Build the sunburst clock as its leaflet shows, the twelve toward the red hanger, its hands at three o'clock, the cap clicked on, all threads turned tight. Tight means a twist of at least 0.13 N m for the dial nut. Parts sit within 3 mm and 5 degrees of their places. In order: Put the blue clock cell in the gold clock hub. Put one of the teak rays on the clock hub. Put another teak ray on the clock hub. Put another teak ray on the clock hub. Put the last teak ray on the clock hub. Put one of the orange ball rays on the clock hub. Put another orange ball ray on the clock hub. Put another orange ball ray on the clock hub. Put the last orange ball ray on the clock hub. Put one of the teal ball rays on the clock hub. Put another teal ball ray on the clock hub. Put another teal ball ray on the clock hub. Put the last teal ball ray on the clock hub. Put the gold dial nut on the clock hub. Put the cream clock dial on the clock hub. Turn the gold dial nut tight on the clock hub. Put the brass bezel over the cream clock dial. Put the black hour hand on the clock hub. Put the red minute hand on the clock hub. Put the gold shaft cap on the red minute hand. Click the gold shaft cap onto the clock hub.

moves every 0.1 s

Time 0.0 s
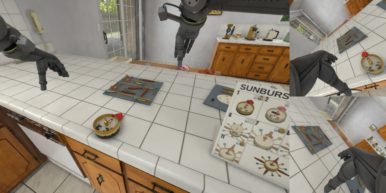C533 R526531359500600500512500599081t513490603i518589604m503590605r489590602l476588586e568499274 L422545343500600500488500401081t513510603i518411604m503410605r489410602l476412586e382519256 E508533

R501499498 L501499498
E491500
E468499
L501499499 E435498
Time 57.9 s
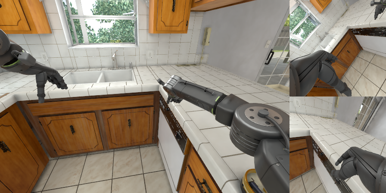C528 R532589401474591533578500563007t512525605i513553606m505537562r492533555l482533550e561549302 L420546342500600500489500401081t513510603i518411604m503410605r489410602l476412586e382520254 E507529

B541500514
B546500516
B550501518
B553501519
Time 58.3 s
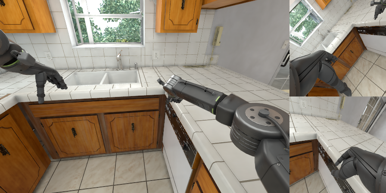C529 R532589401474591533578500563007t512525605i513553606m505537562r492533555l482533550e561549300 L420546342500600500489500401081t513510603i518411604m503410605r489410602l476412586e382520252 E507529

B554500519
B553500519
B551501518
B548501517
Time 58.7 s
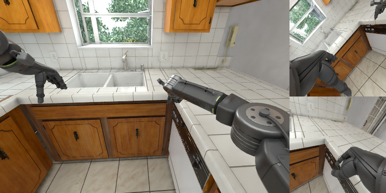C529 R532590400474591533578500563007t512525605i513553606m505537562r492533555l482533550e561549299 L420546341500600500489500401081t513510603i518411604m503410605r489410602l476412586e382520251 E507529

B543500515
B537500513
B529500510
B521500507
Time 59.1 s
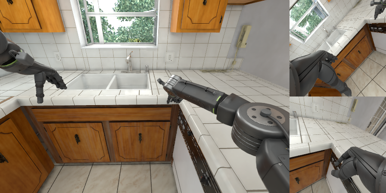C529 R532590400474591533578500563007t512525605i513553606m505537562r492533555l482533550e562548300 L420546341500600499489499401081t513510603i518411604m503410605r489410602l476412586e382520252 E507529

B512500504
hold
hold
hold
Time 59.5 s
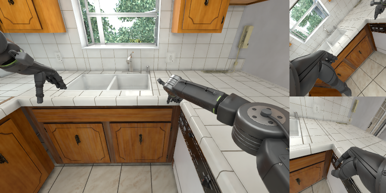C529 R532589400474591533578499563007t512525605i513553606m505537562r492533555l482533550e562548303 L420546341500600500489500401081t513510603i518411604m503410605r489410602l476412586e382520254 E507529

hold
hold
hold
hold
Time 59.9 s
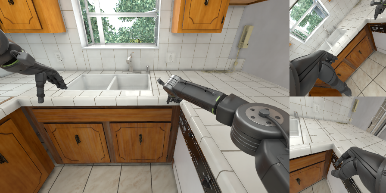C529 R532589400474591533578500563007t512525605i513553606m505537562r492533555l482533550e561549303 L420546341500600500489500401081t513510603i518411604m503410605r489410602l476412586e382520254 E507529

hold
hold
hold
hold
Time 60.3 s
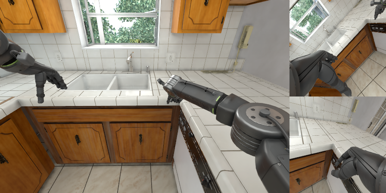C529 R532589400474591533578499563007t512525605i513553606m505537562r492533555l482533550e561549303 L420546341500600500489500401081t513510603i518411604m503410605r489410602l476412586e382520254 E507529

hold
hold
hold
E489500
E467501
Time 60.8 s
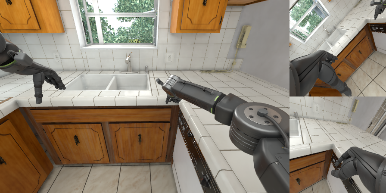C529 R528589401473591532576500565007t512525605i513553606m505537562r492533555l482533550e560549304 L418546340500600500491500400081t513510603i518411604m503410605r489410602l476412586e382520251 E506529

E437501
E406502
E378502
E358502
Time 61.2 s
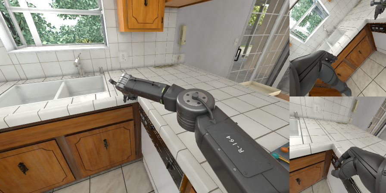C529 R457589399462591519544500590007t512525605i513553606m505537562r492533555l482533550e525549323 L380546298500600500532500405081t513510603i518411604m503410605r489410602l476412586e383520203 E482529

E345502
E342502
E348502
E364502
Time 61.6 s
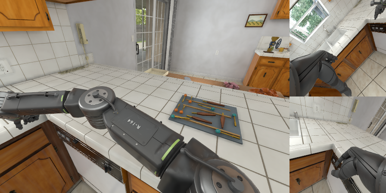C529 R360589336459591491478500598007t512525605i513553606m505537562r492533555l482533550e460549319 L363546210500600500584500446081t513510603i518411604m503410605r489410602l476412586e424520137 E444530

E388502
E418502
E452501
hold
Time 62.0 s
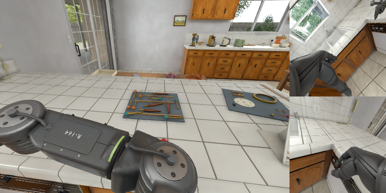C530 R333589285464591478448500585007t512525605i513553606m505537562r492533555l482533550e433548302 L377546166500600500597500476081t513510603i518411604m503410605r489410602l476412586e459520118 E424530

hold
hold
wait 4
Rt500496501i500506501m500500504
Rt500485502i499517502m499503518
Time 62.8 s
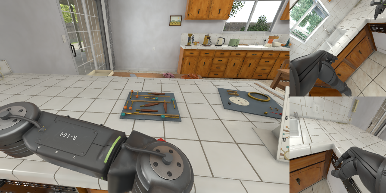C530 R331589280465591477445500584008t512525605i513554606m505536563r492533555l482533550e431548300 L378546163500600500598500479081t513510603i518411604m503410605r489410602l476412586e462520117 E423530

Rt500473501i504528501m499522537
Rt500469498i506528498m500544538
Rt501477496i506520496m501545525
Ri504510497m501534508
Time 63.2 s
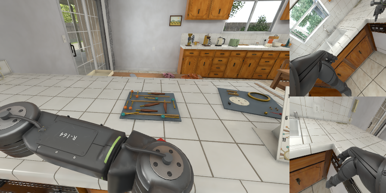C530 R331589280465591477445500584071t512495605i518583606m504572605r492533555l482533550e431548300 L378546163500600500598500479081t513510603i518411604m503410605r489410602l476412586e462520117 E423530

Rm501517500
hold
Ri501504499
hold
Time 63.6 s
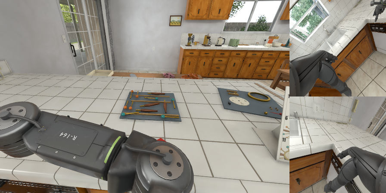C530 R331589280465591477445500584081t513490603i519586605m505589605r492533555l482533550e431548300 L378546163500600500598500479081t513510603i518411604m503410605r489410602l476412586e462520117 E423530

Rm500501500
R501496506499501501500
R501487520497504503500
R501472542494509506500
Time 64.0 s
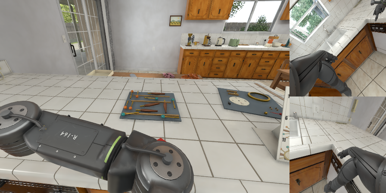C530 R331588282463590477446500584081t513490603i520589604m505590605r492533555l482533550e431548301 L378546163500600500598500479081t513510603i518411604m503410605r489410602l476412586e462520117 E423530

R503455569491515509500
R508436597487521513500
R519420622484526518500
R535407643481530522500
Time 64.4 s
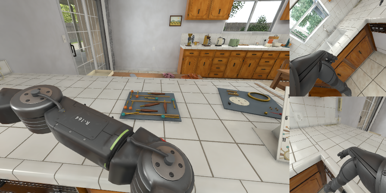C530 R332569310447581475464506593081t513490603i520589604m505590605r492533555l482533550e438543315 L379546163500600500598500479081t513510603i518411604m503410605r489410602l476412586e462520117 E423530

R556399658478533526500
R580395667477535530500
R605398669476537533500
R628406664476537535500
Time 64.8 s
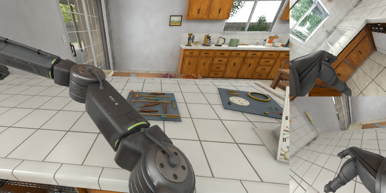C530 R351535362418554483497525597081t513490603i520589604m505590605r492533555l482533550e458537338 L378546163500600500598500479081t513510603i518411604m503410605r489410602l476412586e462520116 E423530

R645420652477535535500
R654436635479533535500
R654453614481530532500
R644469591484527529500
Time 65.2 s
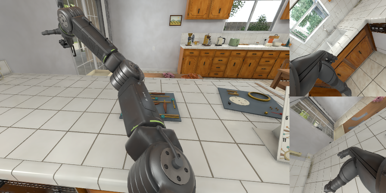C530 R397511410402518509517552584081t513490603i520589604m505590605r492533555l482533550e485539353 L378545163500600500598500479081t513510603i518411604m503410605r489410602l476412586e461520116 E423530

R625482569487522524500
R599491548491517519500
R566496529494512513500
R536498514
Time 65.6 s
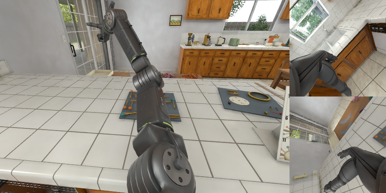C530 R432506431404497528519566572081t513490603i520589604m505590605r492533555l482533550e501544357 L378545163500600500598500479081t513510603i518411604m503410605r489410602l476412586e461520116 E423530

hold
hold
hold
hold
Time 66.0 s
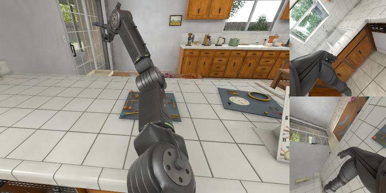C530 R436506432405495531520568571081t513490603i520589604m505590605r492533555l482533550e503545357 L378546163500600500598500479081t513510603i518411604m503410605r489410602l476412586e461519116 E423530

hold
hold
R501499498
R500499497
hold
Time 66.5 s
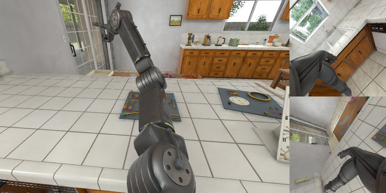C530 R436506432405495531520568571081t513490603i520589604m505590605r492533555l482533550e503545357 L378546163500600500598500479081t513510603i518411604m503410605r489410602l476412586e461519116 E423530

hold
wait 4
R502502499501500499500
R505514501502500494500
R511536504505499485500
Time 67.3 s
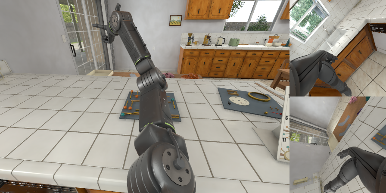C530 R437508432405498531522566572081t513490603i520589604m505590605r492533555l482533550e504546357 L378546163500600500598500479081t513510603i518411604m503410605r489410602l476412586e461520116 E423530

R519563507508497473500
R532591506510495462500
R547613501511492451500
R565628491510488442500
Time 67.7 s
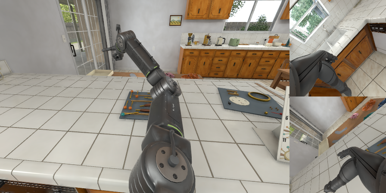C530 R447539434411535528542542580081t513490603i520589604m505590605r492533555l482533550e517555357 L378546163500600500598500479081t513510603i518411604m503410605r489410602l476412586e461520116 E423530

R582632477507483436500
R597626463502480433500e583504465
R606612450497478434500e579488456
R608591442493478439500e570475452
